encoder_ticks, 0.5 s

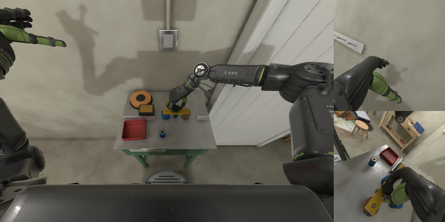R joints 92 32 -108 88 -52 53 115, 454 -52 88, -1 -1 -100, -25 97 0, 35, tips 15 21 125, 24 71 126, 6 71 126, -10 40 66, -21 39 59. L joints 29 46 19 140 30 -81 85, 461 347 442, 88 -38 -30, -48 -77 -43, 96, tips 15 12 123, 21 -106 124, 4 -106 125, -13 -107 122, -28 -104 102. Torso joints 463. Base. Head 0 54. Camera 96 2 562, 58 0 -81, 0 -100 0
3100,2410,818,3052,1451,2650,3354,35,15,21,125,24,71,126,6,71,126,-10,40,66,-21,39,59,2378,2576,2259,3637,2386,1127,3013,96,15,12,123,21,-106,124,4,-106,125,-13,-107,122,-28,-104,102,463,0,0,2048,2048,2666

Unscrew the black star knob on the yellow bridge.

3059,2306,872,2880,1492,2910,3039,17,17,52,115,22,56,122,6,56,120,-10,40,61,-21,40,55,2378,2576,2259,3636,2386,1127,3012,96,15,12,123,21,-106,124,4,-106,125,-13,-107,122,-28,-104,102,463,0,0,2048,2048,2666
